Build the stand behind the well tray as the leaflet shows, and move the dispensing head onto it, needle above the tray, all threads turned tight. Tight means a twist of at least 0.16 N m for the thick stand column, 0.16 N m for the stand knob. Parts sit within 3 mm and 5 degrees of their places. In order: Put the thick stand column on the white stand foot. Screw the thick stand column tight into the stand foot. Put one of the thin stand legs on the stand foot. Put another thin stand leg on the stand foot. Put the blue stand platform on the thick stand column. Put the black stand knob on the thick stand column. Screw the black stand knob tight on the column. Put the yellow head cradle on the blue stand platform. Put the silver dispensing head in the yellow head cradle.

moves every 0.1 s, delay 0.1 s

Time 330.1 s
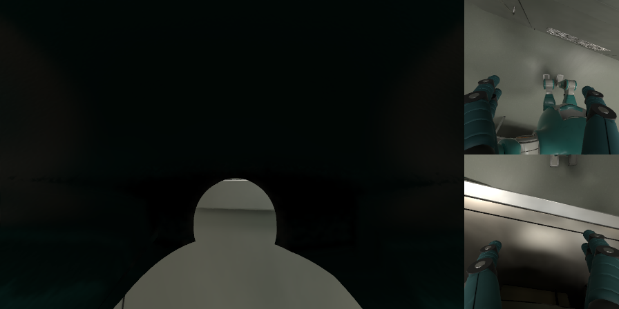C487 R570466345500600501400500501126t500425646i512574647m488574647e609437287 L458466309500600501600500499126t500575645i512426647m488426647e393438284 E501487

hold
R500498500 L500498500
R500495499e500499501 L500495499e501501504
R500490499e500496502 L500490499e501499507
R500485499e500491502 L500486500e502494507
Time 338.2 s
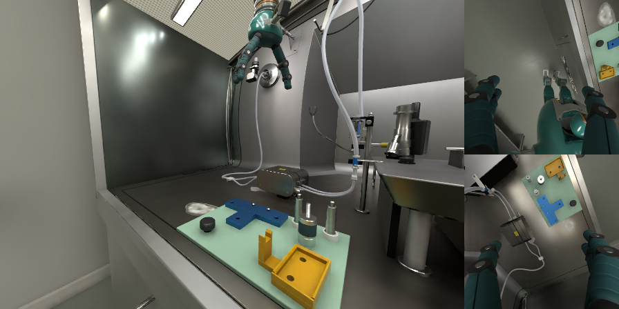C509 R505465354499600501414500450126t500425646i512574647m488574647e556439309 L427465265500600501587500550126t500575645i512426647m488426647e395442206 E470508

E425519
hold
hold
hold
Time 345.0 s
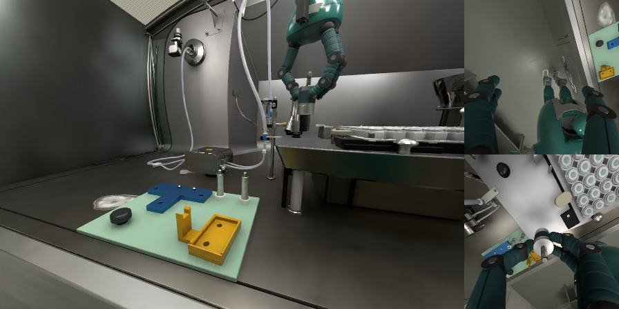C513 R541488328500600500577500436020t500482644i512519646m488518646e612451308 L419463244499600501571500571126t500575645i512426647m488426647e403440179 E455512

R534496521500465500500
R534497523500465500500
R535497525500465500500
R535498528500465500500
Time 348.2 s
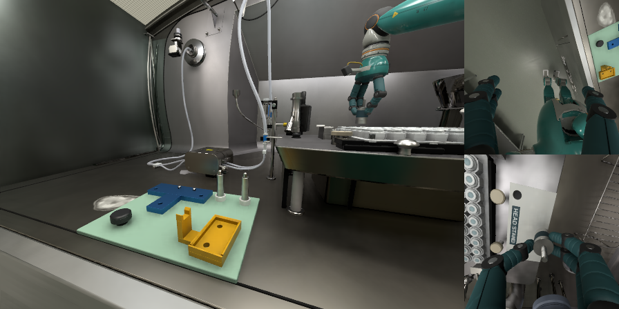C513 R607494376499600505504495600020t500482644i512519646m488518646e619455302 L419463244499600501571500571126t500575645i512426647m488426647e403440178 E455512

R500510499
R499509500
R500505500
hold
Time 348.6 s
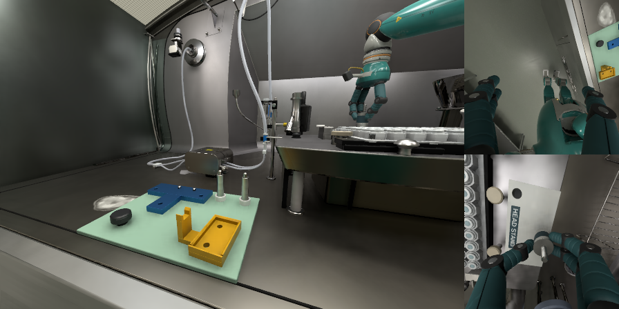C513 R607498376498600505505495600020t500482644i512519646m488518646e620455301 L419464244499600501571500571126t500575645i512426647m488426647e404440178 E455512

hold
hold
R500500499500511500500
R499500499500525500500
R499500500500541500500
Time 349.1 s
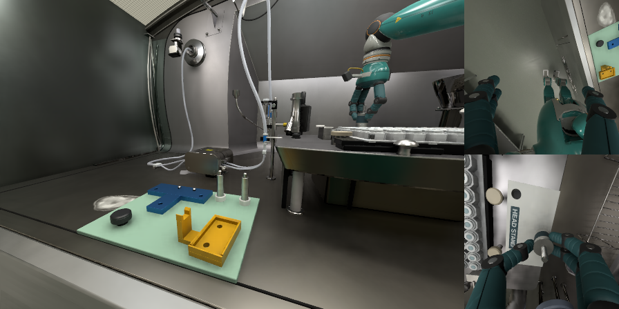C513 R607498376499600505516496599020t500482644i512519646m488518646e620455301 L419464244499600501571500571126t500575645i512426647m488426647e403440178 E455512

R499500500500553500500
R499500500500558500500
R499500500500558499500e498501503
R499500501500559499500
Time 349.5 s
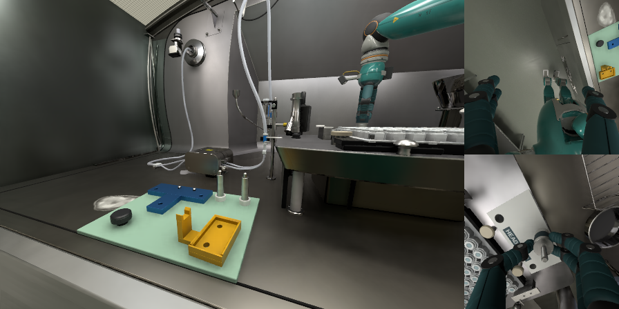C513 R606498376502600504580496560020t500482644i512519646m488518646e619454302 L419464244499600501571500571126t500575645i512426647m488426647e404440178 E455512

R500500501500559499500
R500500501501559499500
R500500501501559499500
R501500501500559500500
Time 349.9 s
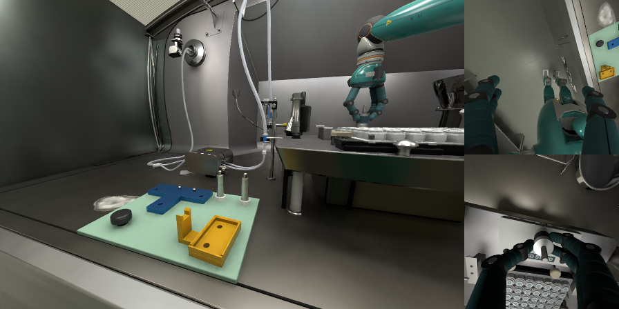C513 R606498377504600501597496476020t500482644i512519646m488518646e617453304 L419464244499600501571500571126t500575645i512426647m488426647e404440178 E455512

R501500501500559500500
R501500501500559499500
R502500500500560499500
R502500500500559499500e498503503
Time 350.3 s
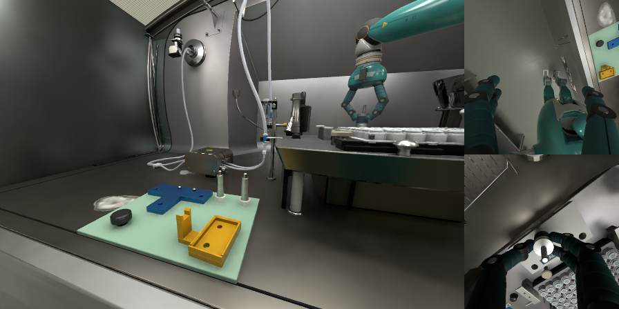C513 R606498377503600497544496410020t500482644i512519646m488518646e615453306 L419464244499600501571500571126t500575645i512426647m488426647e404440178 E455512

R502500500500559500500
R502500499500559500500
R502500499499559499500
R502500499499559500500
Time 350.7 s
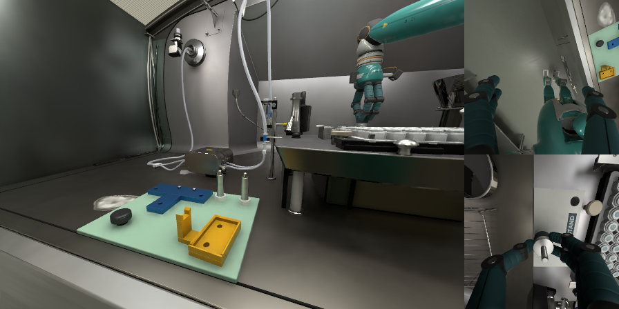C513 R607498377499600496459496409019t500482644i512519646m488518646e615453306 L419463244499600501571500571126t500575645i512426647m488426647e404440178 E455512

R502500498500559500500
R501500498500559500500
R501500498499559500500e504503496
R501500498499559500500
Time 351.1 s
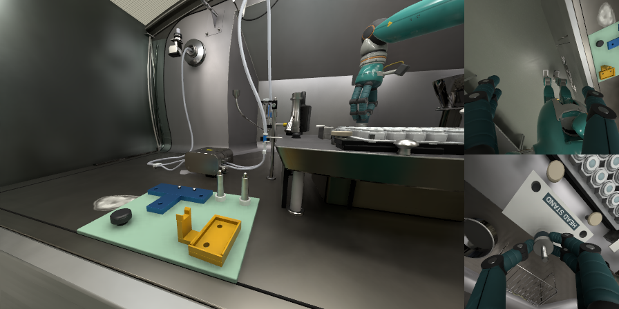C513 R607498377496600498404496474019t500482644i512519646m488518646e616453305 L419463244499600501571500571126t500575645i512426647m488426647e403440178 E455512

R500500498500559500500
R500500497500559500500
R500500498500558500500
R499500498499549500500
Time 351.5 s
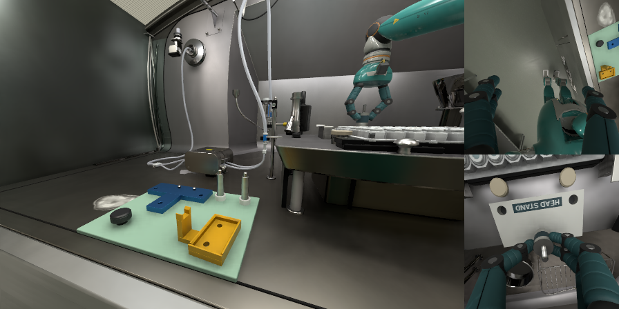C513 R607498377495600502418495557019t500482644i512519646m488518646e619452302 L419463244499600501571500571126t500575645i512426647m488426647e403440178 E455512

R499500498500538500500e504502497
R500500499500522500500
R500500499
hold
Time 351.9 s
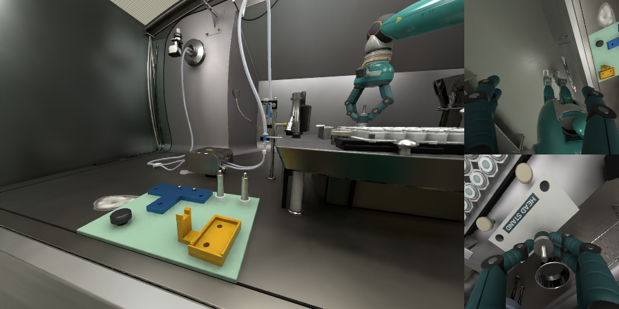C513 R607498376496600503452495588019t500482644i512519646m488518646e619453301 L419463244499600501571500571126t500575645i512426647m488426647e403440178 E455512

hold
R500501499500498500500t500519493i500482493m500483494
R500501499500495501500t500506498i500494498m500494498
R500501500500486501500t500499500i500501500m500501500
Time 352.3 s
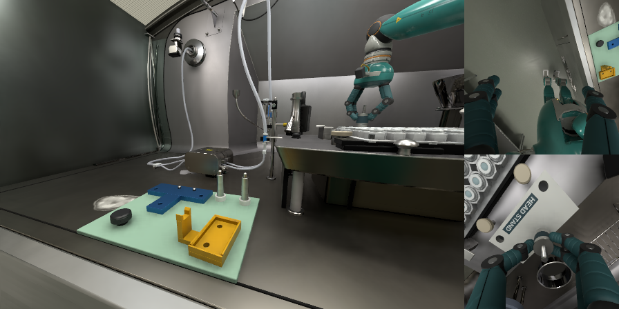C513 R607498376496600503451495587020t500482644i512519646m488518646e619453301 L419464244499600501571500571126t500575645i512426647m488426647e404440178 E455512

R500501500500475500500t500498500i500502500m500502500
R500501500500459500500t500497500i500502500m500503500
R500500501500447500500t500497500i500503500m500503500
R500500502500442500500
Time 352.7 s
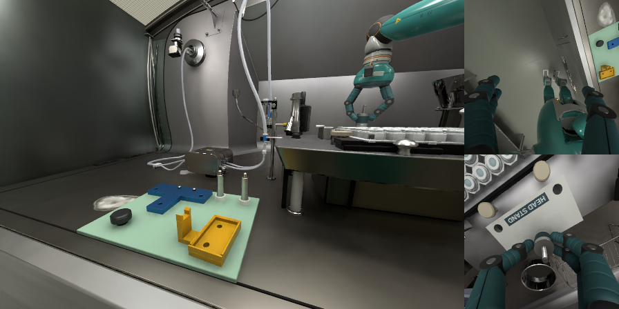C513 R607498376495600501417495556026t500479645i512522646m488522646e618453303 L419464244499600501571500571126t500575645i512426647m488426647e403440178 E455512

R500500502500441500500
R500500501500440500500t500498500m500501500
R499500501500440501500t500497501i500501500m500502500
R499500501500441500500
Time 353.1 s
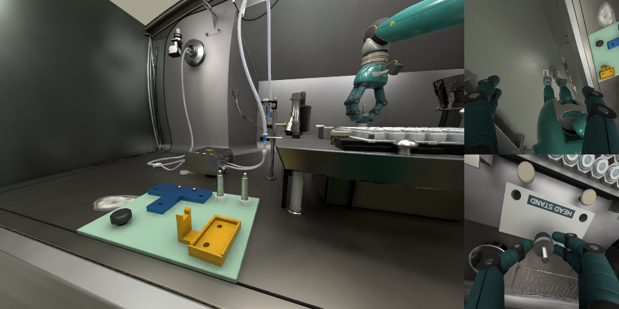C513 R607498377496600497404496472031t500476645i512524646m488524646e616453305 L419464244499600501571500571126t500575645i512426647m488426647e404440178 E455512

R499500501500441500500
R498500501500441500500t500499500e498504504
R498500501500441500500
R498499501500440501500
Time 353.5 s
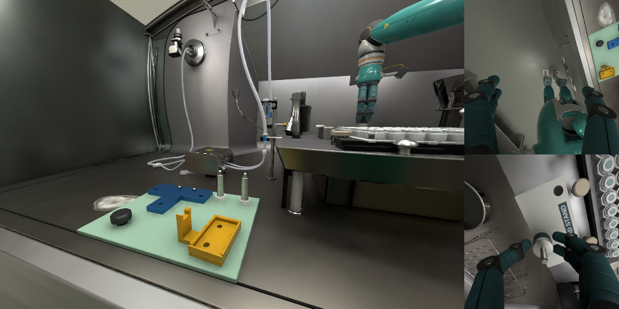C513 R606498377500600496461496408034t500474645i512525646m488525646e615454307 L419464244499600501571500571126t500575645i512426647m488426647e403440179 E455512

R499500499500441500500
R499500499500440500500
R499500499500440500500
R499500499500441501500
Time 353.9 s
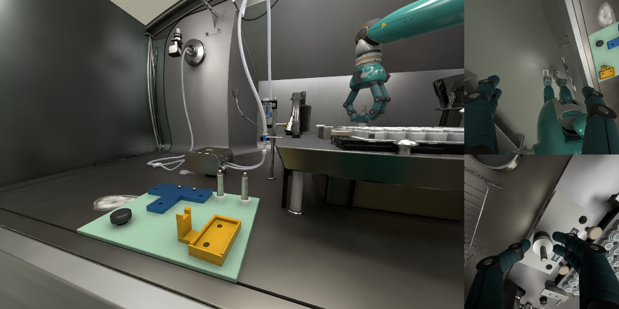C513 R606498377503600497546496411034t500474645i512525646m488525646e616453306 L419463244499600501571500571126t500575645i512426647m488426647e403440178 E455512

R499500499500441501500
R500500499500441500500e506504494
R500500499500441500500
R500500499500440501500
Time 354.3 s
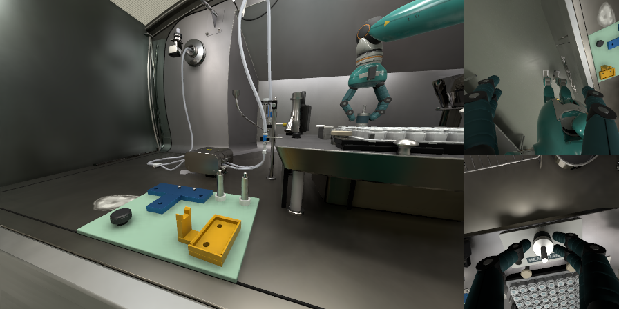C513 R606498377505600501598496480034t500474645i512525646m488525646e618454303 L419463244499600501571500571126t500575645i512426647m488426647e403440178 E455512

R501501498500441501500
R501500498500441500500
R501500499500441500500
R501500500500441500500e503503497
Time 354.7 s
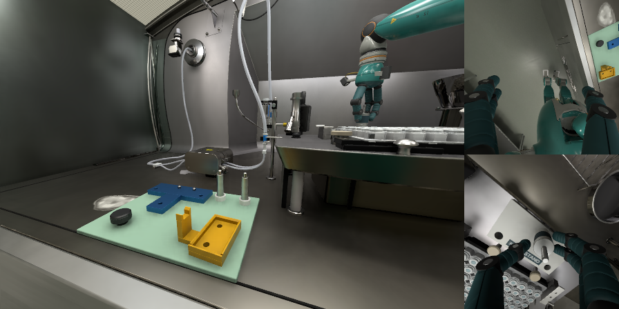C513 R606498376502600505578496562034t500474645i512525646m488525646e620454301 L419463244499600501571500571126t500575645i512426647m488426647e403440178 E455512

R501500500500442501500
R501500500500450501500
R501500500500462500500
R501500500500479500500
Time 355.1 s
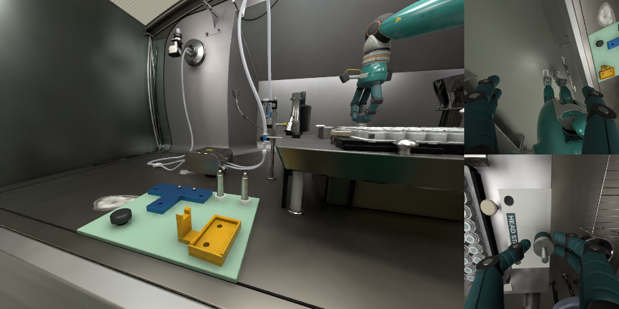C513 R606498376498600505511495599034t500474645i512525646m488525646e620454301 L419463244499600501571500571126t500575645i512426647m488426647e403440178 E455512

R500500500500492500500
hold
hold
R500500500500502500500t500504500i500496500m500496500
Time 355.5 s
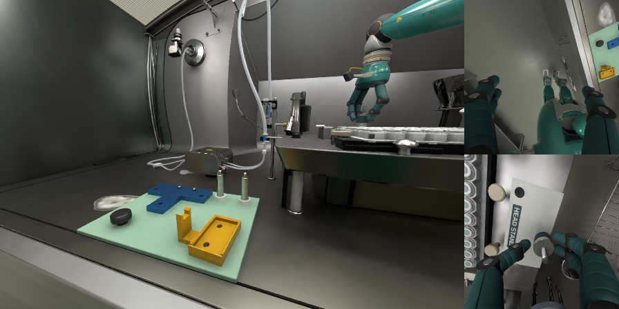C513 R606498376497600505498495600034t500474645i512525646m488525646e620454301 L419463244499600501571500571126t500575645i512426647m488426647e403440178 E455512

R500500500500503500500t500512500i500488500m500488500
R500500500500504500500
R500500500500506500500t500506498i500495499m500495499
R500500500499514499500t500515493i500489495m500489495
